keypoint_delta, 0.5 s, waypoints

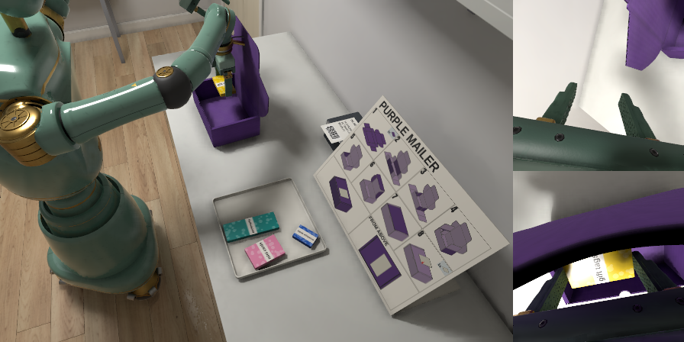R -103 709 914, -2 100 1, 36 2 -93, 89. L -118 579 1119, 78 63 3, -60 76 -24, 60. Base. Camera 828, 0 79 62, 100 0 0

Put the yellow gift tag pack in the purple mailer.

R502574501503500490496500508 L500500500 B500500500
